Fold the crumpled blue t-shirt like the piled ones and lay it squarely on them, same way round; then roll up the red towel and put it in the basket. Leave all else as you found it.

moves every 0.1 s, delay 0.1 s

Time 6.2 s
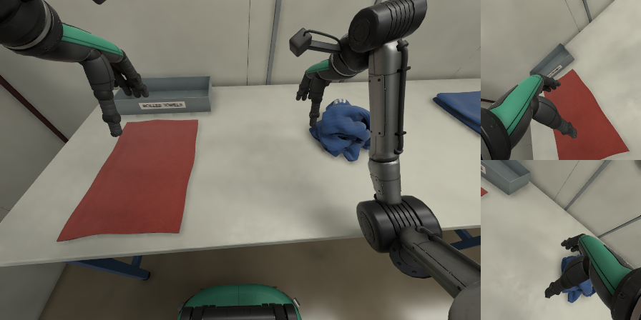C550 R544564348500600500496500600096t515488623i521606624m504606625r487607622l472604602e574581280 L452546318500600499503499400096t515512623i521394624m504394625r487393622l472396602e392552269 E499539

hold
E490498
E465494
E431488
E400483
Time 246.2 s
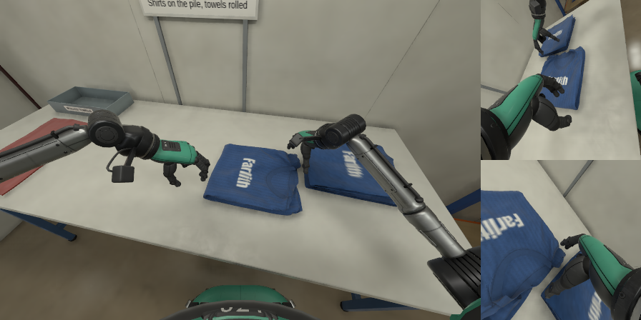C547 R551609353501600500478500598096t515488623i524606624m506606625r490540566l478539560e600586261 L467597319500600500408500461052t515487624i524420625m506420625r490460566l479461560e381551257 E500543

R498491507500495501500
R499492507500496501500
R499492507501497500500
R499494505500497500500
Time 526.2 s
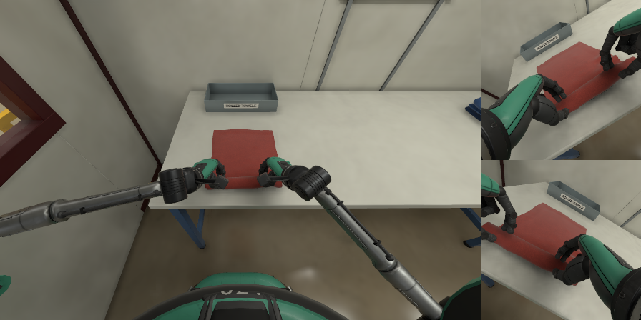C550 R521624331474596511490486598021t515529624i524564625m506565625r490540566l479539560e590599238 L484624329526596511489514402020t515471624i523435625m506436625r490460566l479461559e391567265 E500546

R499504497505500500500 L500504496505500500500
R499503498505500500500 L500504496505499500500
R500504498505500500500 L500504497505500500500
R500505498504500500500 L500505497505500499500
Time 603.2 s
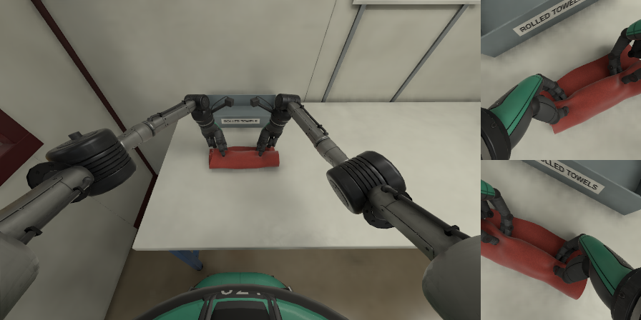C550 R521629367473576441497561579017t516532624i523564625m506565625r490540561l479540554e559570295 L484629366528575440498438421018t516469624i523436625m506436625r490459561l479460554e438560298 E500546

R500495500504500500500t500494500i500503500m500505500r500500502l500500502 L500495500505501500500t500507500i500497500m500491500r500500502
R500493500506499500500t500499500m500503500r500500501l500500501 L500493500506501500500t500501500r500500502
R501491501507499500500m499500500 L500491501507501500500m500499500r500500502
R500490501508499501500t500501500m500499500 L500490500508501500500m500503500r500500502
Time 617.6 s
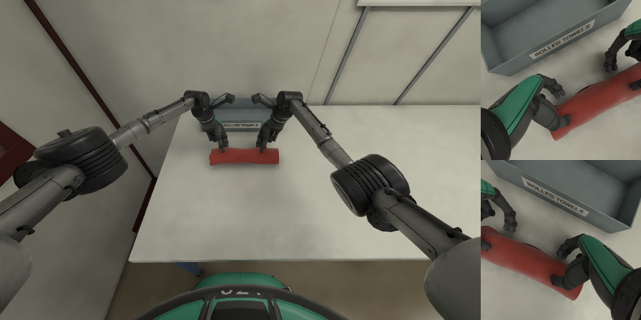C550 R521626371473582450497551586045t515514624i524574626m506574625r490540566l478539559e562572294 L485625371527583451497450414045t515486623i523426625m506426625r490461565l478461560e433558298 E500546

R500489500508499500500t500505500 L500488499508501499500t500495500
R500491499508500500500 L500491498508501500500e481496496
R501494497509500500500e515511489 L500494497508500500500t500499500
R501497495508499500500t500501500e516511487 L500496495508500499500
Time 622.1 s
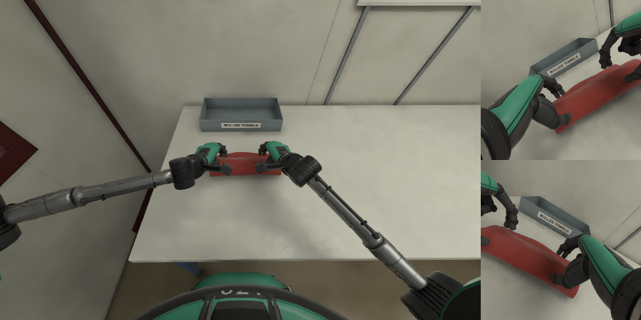C550 R522622349475593528492469595043t515518624i524576626m506576625r490540566l478539559e590597247 L485621346525593528492530405043t515482624i523424625m506424625r490460566l478461560e396568271 E500546

R500509493 L500509493
R500511496 L500511496
R500512499 L500512499
R500511501 L500511501
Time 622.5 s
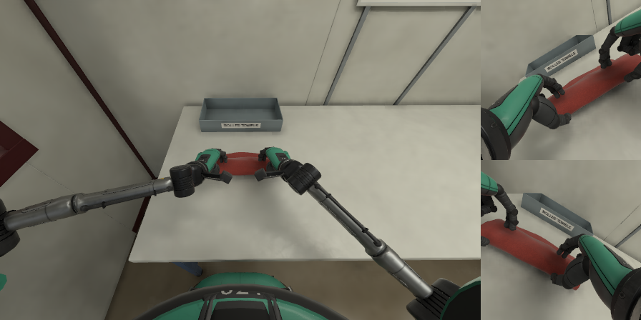C550 R522626346475593528492470595043t515518624i524576626m506576625r490540566l478539559e591598244 L485626344525593527491530405043t515482624i523424625m506424625r490460566l478461560e396570269 E500546

R499509501 L500509501
R500507501 L500507501
R500505501 L500505501
R500503501
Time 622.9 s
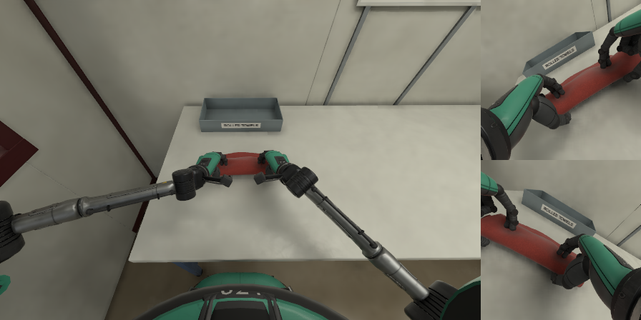C550 R522630346475593528492470595043t515518624i524576626m506576625r490540566l478539559e590598244 L485630344525593527491530405043t515482624i523424625m506424625r490460566l478461560e397571269 E500546

hold
hold
R500502502501500500500t500506500i500494500m500495501 L500503502501499500500t500494500i500505500m500505501
R500502503503500500500t500511500i500488500m500490500 L500503503503499500500t500489500i500511500m500510500
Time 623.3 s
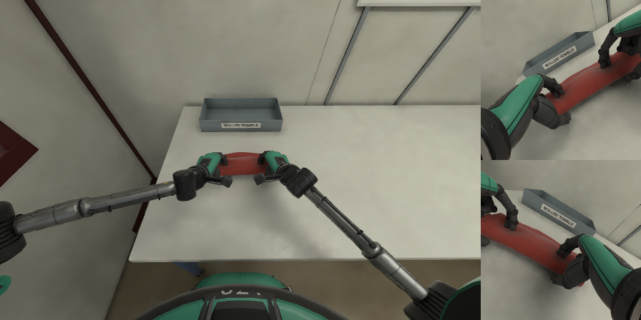C550 R522630347475593528492469595043t515518624i524576626m506576625r490540566l478539559e590598244 L485630344525593527491530405043t515482624i523424625m506424625r490460566l478461560e397572269 E500546

R500503504503500500500t500502500i500497500m500498500 L500503503504499500500t500489500i500511500m500510500
R500503503503500500500t501509499i500495499m500496499r500501498l501500499 L500503502504500499500t500494499i500502499m500503499
R500502502504500500500t501518495i499491497m500492497r500500497l501500497 L499503502504500499500t501486496i499506498m499508497r500500497l501500498
R501502503504500500500t502524493i499488497m499489497r500500497 L499503502504500500500t502478493i499510497m499512496e500501499
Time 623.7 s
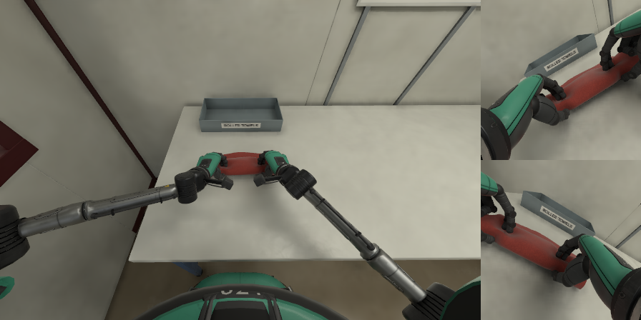C550 R521631348475591532492465593029t515525624i524569625m506570624r490540566l479539559e589599243 L485630346525591533492536407025t515472624i523433625m507431625r490460566l478461560e398573268 E500546

R501502503504500500500r500500497l501500497 L499502503504500500500r500500497l501499497
R500503502503500500500i499492498m499491498r500500497 L500502503503500500500r500500497l501500497
R501502502503500500500i499492498m500492498r500500497l500500498 L500502502502500500500i499507499m500509498l501500497
R501502502t501511496i499491498m500492498r500500497l500500498 L499502502502500500500r500500497l500500498
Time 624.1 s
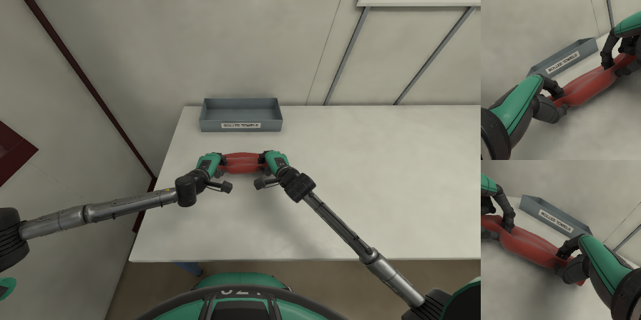C550 R521630349474589538491459591010t517538621i523563624m506564624r490540562l479539556e588600241 L485630347526589538492541409010t516462622i523438624m506436624r491460562l479461556e398574268 E500546

R501503502501500500500m500491497l500500498 Lr499500497l500500498
Rt500510497m500492498r500501497l500501498 Lt500492498i500505499m499507498l500500498
Rt500508498i499493498m500493498l500501498 Lt500495499i500503499m499505499r500499498l500499498
Rt500506499i499494499m500495499 Lt499498500i500502500m499504500r500499498l500499498
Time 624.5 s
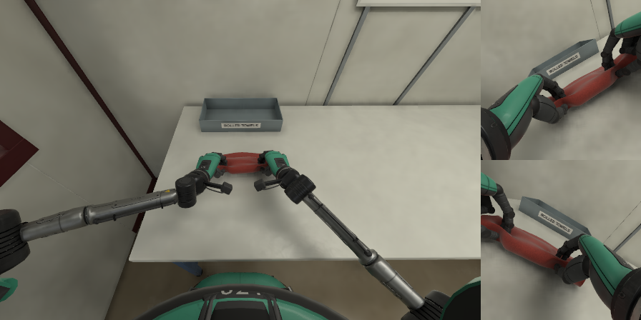C550 R521630350474588540491456590010t517538622i524563625m506563624r490540558l479540553e587600240 L485630347526588540492543410009t516463622i523439625m506437624r490460558l479461553e398575267 E500546

Rt499503500i499495499r500501499l500501499 Lt499499500i500501500m500503500r500499499
Rt499501500i499496499m500496499 Lt499500500i500501500r499498500l500499500
Rt499502500i499495499r499502500 Lt499499500r500499502l500500502
Rt500510497i499492498m499492498l500500501 Lt500492498i499505499m500506498
R500503502t501516494i499489497m499489496 L500503502t501484494i499509497m499510496r500500501l500500501
Rt501517494r500501499l501500500 Lt501482493i499510497m499511496r500499499l500499499
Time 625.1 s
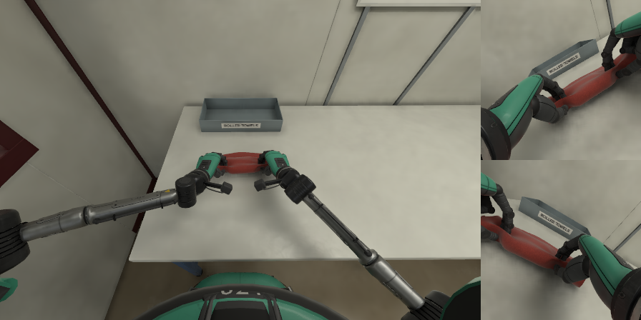C550 R521630350474588540491456590011t517537623i523562625m507563625r490542557l478541552e587600240 L485630347526588540492543410010t516463623i523439625m507437625r490458559l478460553e398575267 E500546

Ri498489496l500500499 Lt501482493r500499498l500499498
Ri498489496m499490496 Lr500499498
R501503502i498488496 L500503502m499511496
Lt501482493i498509497r499500499l500500499
Rl501501500
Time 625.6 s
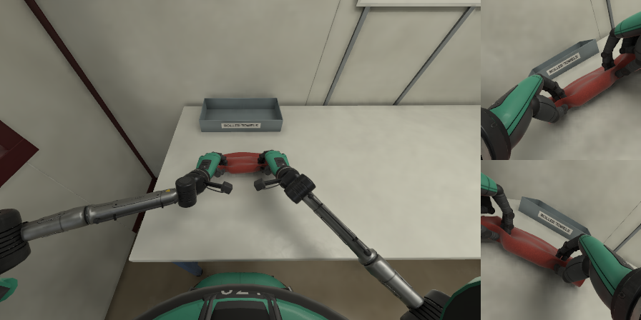C550 R521630350474588540491456590009t516538623i523562625m506562625r490543556l478541551e587600241 L485630348526588540492543410008t517462623i523440625m506439625r490457557l478459552e398575268 E500546

R501503502m500489495 L499503502i499510497
hold
Lr500499499
Lm500511495
R500503501 Lt501481492
hold
R500503500
R500502497499500500500 L500502497t501481493
